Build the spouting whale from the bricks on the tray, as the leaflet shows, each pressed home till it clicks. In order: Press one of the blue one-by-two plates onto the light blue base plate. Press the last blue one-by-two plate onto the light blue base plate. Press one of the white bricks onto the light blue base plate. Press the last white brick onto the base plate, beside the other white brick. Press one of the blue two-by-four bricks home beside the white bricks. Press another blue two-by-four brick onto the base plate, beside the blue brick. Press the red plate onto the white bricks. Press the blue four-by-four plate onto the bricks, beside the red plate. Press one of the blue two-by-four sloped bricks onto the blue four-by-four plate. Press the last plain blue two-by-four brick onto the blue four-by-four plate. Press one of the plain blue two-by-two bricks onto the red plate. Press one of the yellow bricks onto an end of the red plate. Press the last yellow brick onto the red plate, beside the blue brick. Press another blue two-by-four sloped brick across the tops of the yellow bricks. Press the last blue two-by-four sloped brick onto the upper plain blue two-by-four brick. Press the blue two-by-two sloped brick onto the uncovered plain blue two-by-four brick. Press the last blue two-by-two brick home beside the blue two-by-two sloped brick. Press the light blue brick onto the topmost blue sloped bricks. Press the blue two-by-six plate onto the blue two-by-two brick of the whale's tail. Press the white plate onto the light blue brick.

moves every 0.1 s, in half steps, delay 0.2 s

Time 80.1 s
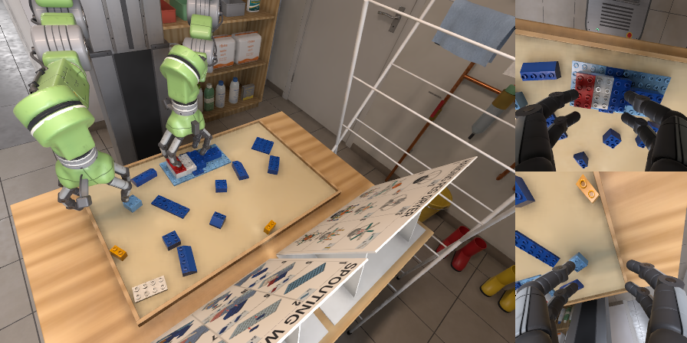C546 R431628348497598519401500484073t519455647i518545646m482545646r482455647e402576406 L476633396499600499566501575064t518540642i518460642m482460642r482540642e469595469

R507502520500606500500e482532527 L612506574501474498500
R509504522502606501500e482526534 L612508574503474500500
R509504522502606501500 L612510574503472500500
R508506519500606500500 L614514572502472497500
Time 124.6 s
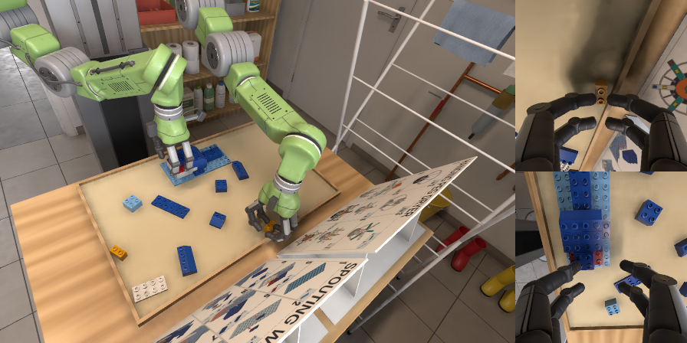C546 R464630379499600500560500420055t518464646i518535647m482535646r482465646e397591409 L527643342488598484580500439012t518514631i518486630m482486630r482514630e493568416

R495532504 Li500499500
R493530502t501499501
R494530501
R497526500t501497503 L502502501
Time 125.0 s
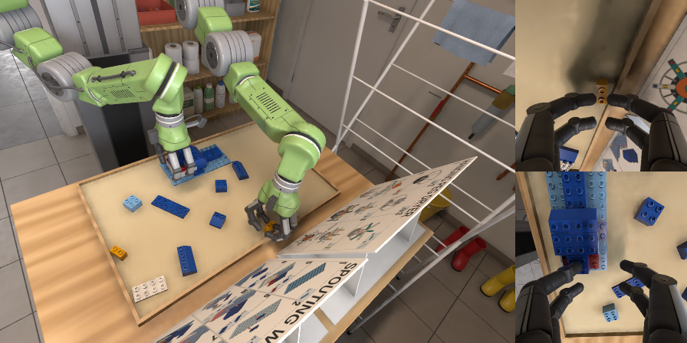C546 R464633379501600501560500420053t518466645i518535647m482535647r482464646e397594409 L526643342488598483579499439013t518514631i518486630m482486630r482514630e493568416

R497512500
R498498503
R499486504494502501500t501497503
R498476506
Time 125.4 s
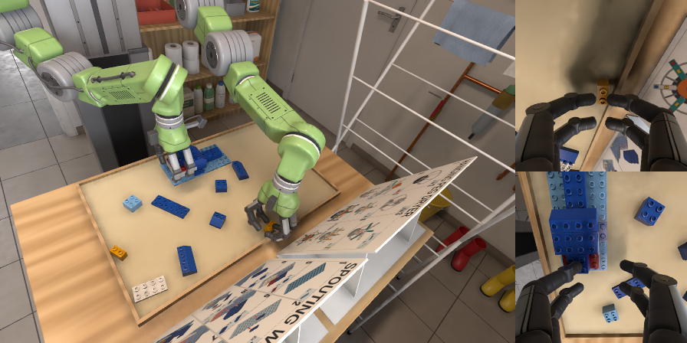C546 R464632379500600502560502420054t518465647i518535647m482536647r482464646e398593409 L527643342488598484580500439013t518514630i518485630m482486630r482514630e493568416

R498478503
Rt500501499
Rt499502498
hold
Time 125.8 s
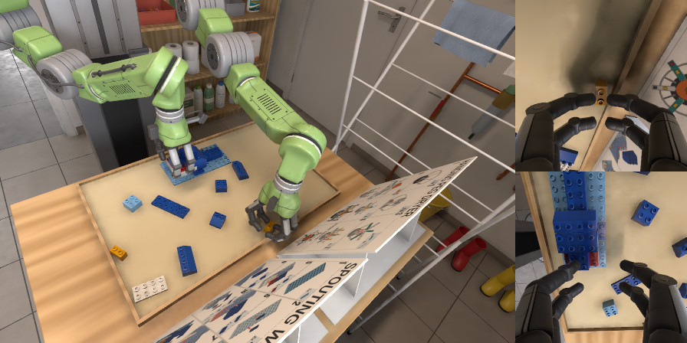C546 R464629379500600500560500420056t519462648i518535647m482536647r482464646e398591409 L527643342488598484580500439013t518514631i518485630m482486630r482514630e492569417

hold
hold
R495494491500488500500 Lt500495500i500505500m500505500r500495500
R491490475500474500500e499478492 Le501498498
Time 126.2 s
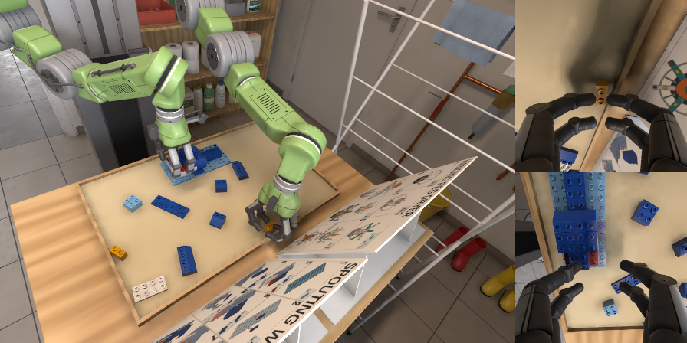C546 R464629379500600500560500420055t518464647i518535647m482536647r482464646e398592409 L527643342488598484580500439013t518514631i518485630m482486630r482514630e493569416

R485494451500450500500e499472484 Lt500495500i500505500m500505500r500495500
R478496427500428500500e501472476 L496500502t500501499i500500499m500505500r500495500e502490497
R474498406500408500500e504472468 Lm500505500r500495500e502496497
R471502397500396500500e508472460 Lt500498498i500503498m500501499r500499499e501502498
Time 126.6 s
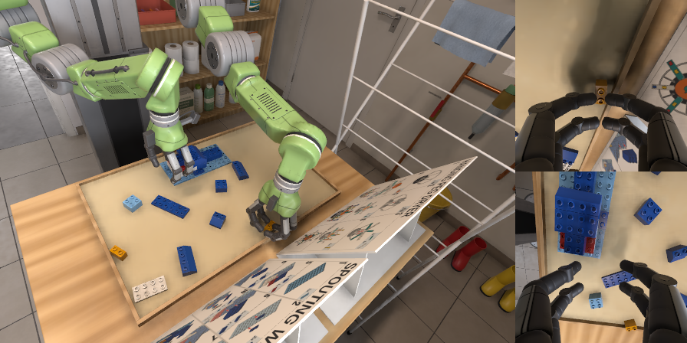C546 R461628369500600500584500446055t518464647i518535647m482536647r482464646e397586406 L527643342488598484579500439010t518512632i518487632m482492631r482508631e493568416

R469504393498392499500e510472455 Lt500495498i500507497m500503497r500497497e501502498
R469506393498392499500 Lt500494497i500508496m500505496r500495496
R469506393498392499500 Li500509496
R469508393498392499500 Lm500504498r500496498
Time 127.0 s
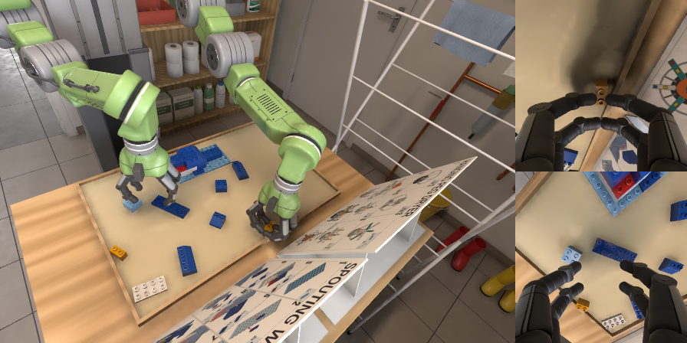C546 R455629346500600501598500521055t518464647i518535647m482536647r482464646e399580397 L527643342488598484580500439010t518512631i518487631m482494629r482506629e492569416

R472512402497402500500
R476514416497416500500
R484514442497438500500 L498494506
R488514466498462499500 L498488506
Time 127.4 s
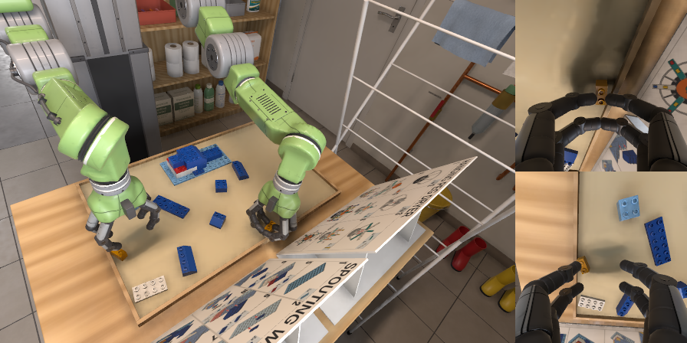C546 R449632324500600501559500580055t518464647i518535647m482536647r482464646e401575385 L527643342488598484580500439010t518512631i518487631m482494629r482506629e492569417

R495508486498482499500 L491478508500502500500
R498502499 L481468515
L459468527500504500500
L440472539500508500500
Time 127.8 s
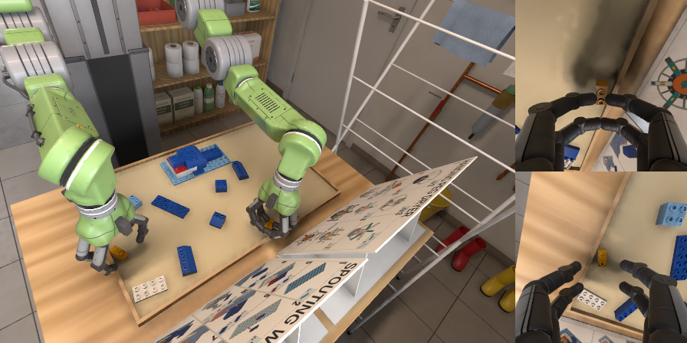C546 R448634319500600500544500590055t518464647i518535647m482536647r482464646e402575382 L525639343488598484579500439010t518512631i518487631m482494629r482506629e491573419

L417476552502510501500
L401476560502512501500
R499498502 L396478564502514501500
L396480564502514501500
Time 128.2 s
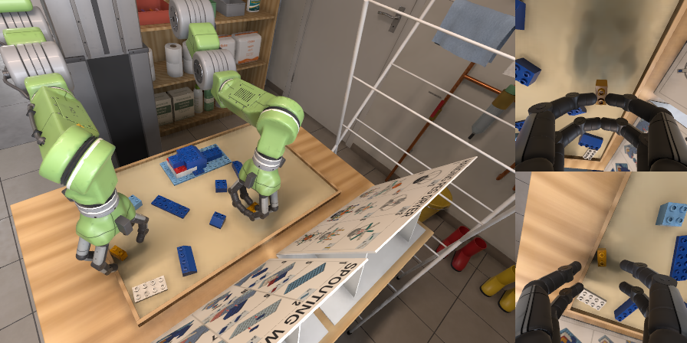C546 R448634319500600500544500590055t518464647i518535647m482536647r482464646e402575382 L509634353487598484575499434010t518512631i518487631m482494629r482506629e479588429

L396482564502514501500
L396482564502514501500
L396484564503512502500
L397488562503512502500
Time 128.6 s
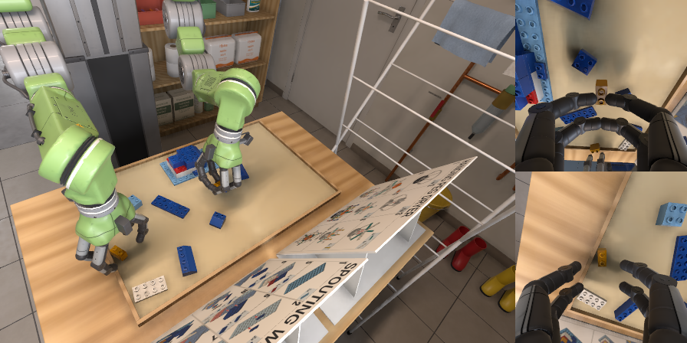C546 R448634319500600500544500590055t518464647i518535647m482536647r482464646e402575382 L486629366486598485568498427010t518512631i518487631m482494629r482506629e467596442

L406490556502512501500
L421494547502512501500
L443500535
L466506522502504501500
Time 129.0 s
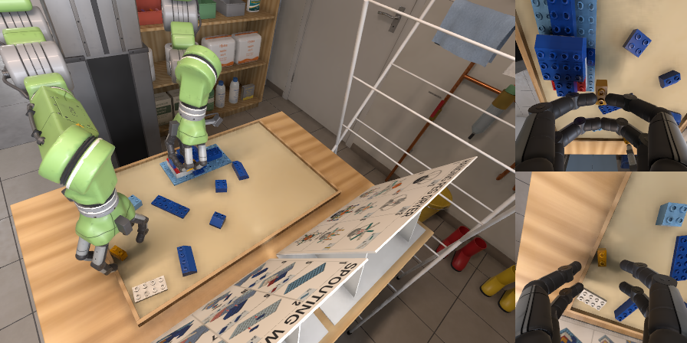C546 R448634319500600500544500590055t518464647i518535647m482536647r482464646e402575382 L466627378485598486562498421010t518512631i518487631m482494629r482506629e458599454

L484506511
L494502505502502501500
hold
hold
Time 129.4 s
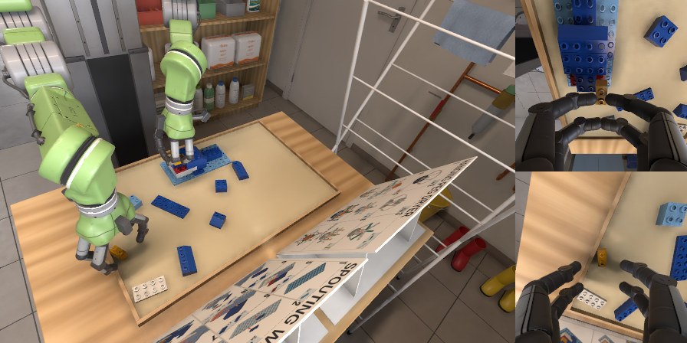C546 R448634319500600500544500590055t518464647i518535647m482536647r482464646e402575381 L462628381484598487560499420010t518512631i518487631m482494629r482506629e456599457

hold
Rt500495502i500506502m500506502r500494502
Rt500482503i500518503m500518503r500482503
Rt500470501i500530501m500530501r500470501
Rt500472499i500531498m500531498r500469498
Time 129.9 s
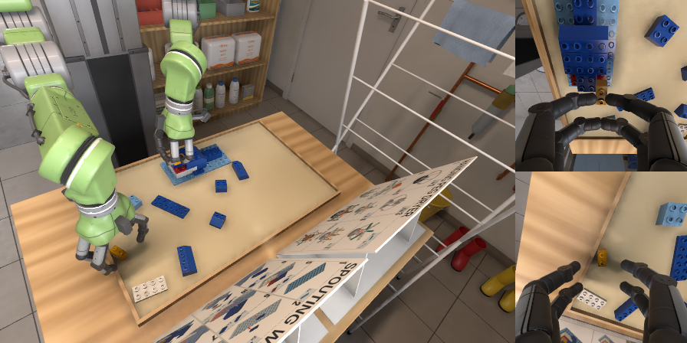C546 R448634319500600500544500590069t518457649i518542649m482542649r482457649e402575382 L462628381484598488560500420010t518512631i518487631m482494629r482506629e457599457

Ri500522497m500521497r500479497
Rt500489498
Rt500494498
hold
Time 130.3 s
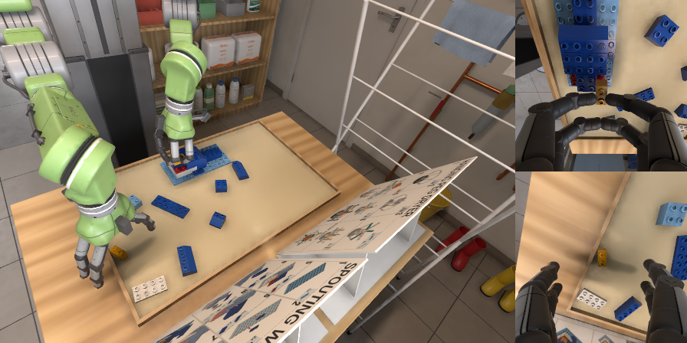C546 R448634319500600500544500590126t518428648i518574647m482573647r482427647e402575382 L462628381484598488560500420010t518512631i518487631m482494629r482506629e457599457

Rt500504500i500497500m500498500r500502500e502510497 L500500503
Rt500510500i500491500m500492500r500508500 L502512501
R500496503t500513500i500488500m500489500r500512500 L503524502
Rt500510499i500490499m500489499r500511499 L502526504
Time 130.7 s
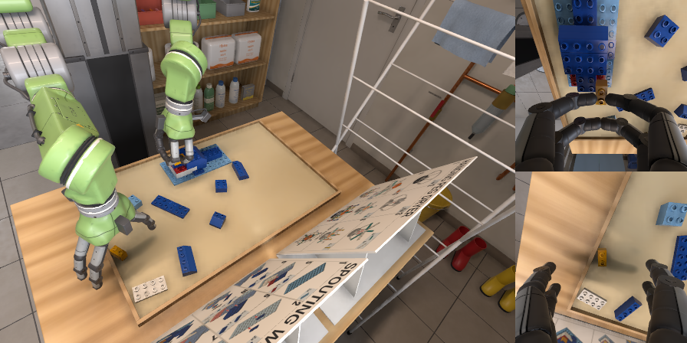C546 R448634319500600500544500590124t518430647i518570647m482570647r482430647e402576382 L462629381484598488560500420010t518512631i518487631m482494629r482506629e457600457

Rt500507499i500490499m500490499r500510499 L500524507
Rt500506500i500490500m500489500r500511500 L500516507
Rt500505500i500488500m500488500r500512500 L501508506
Rt500506500i500488500m500487499r500513499 L502506504
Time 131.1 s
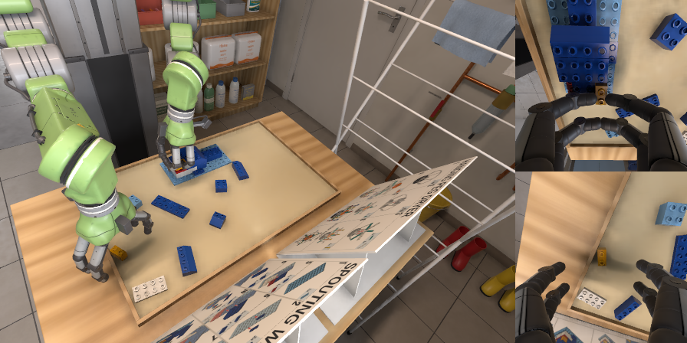C546 R448634319500600500544500590098t518442646i518556647m482556646r482444646e402576381 L462634381484598488560500420010t518512631i518487631m482494629r482506629e456603459

Rt500507500i500489496m500488494r500512494 L500510503
Rt500508500i500488490m500487488r500513488 L500514503
Rt500509500i500487485m500487486r500512486 L500514503
Rt500509496i500489488m500489490r500511490 L500514503
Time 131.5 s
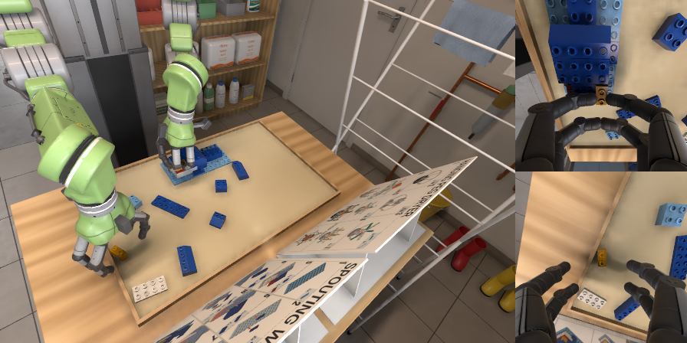C546 R448634320500600500544500590073t518451646i518540643m482539641r482462641e402576381 L462635382484598488560500420010t518513631i518487630m482494629r482506629e456603459

R500500500t500509491i500489493m500490495r500510495 L500516503
Rt500509488i500490498m500491498r500510498
Rt500511488i500489499m500488499r500512499 L502510504i500504501
Rt500510493i500488500m500489500r500511500 L502506504
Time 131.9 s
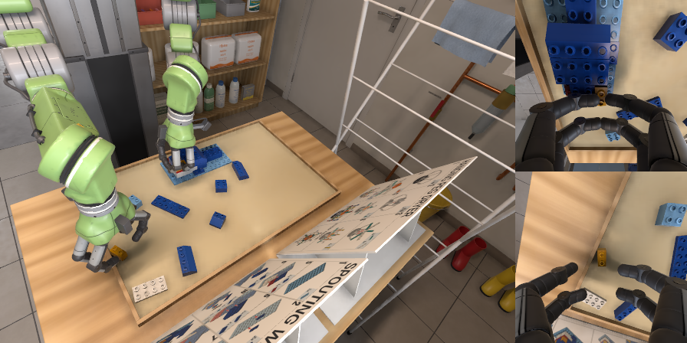C546 R448634319500600500544500590046t518463638i518526631m482525631r482475631e402576381 L462636381485598488560500420006t518512631i518490627m482494629r482506629e456604459

Rt500508496i500495500m500495500r500505500 L502504504
Rt500508499i500495500m500496500r500504500
Rt500510500 L502504504
Rt500503500i500499500m500499500r500501500
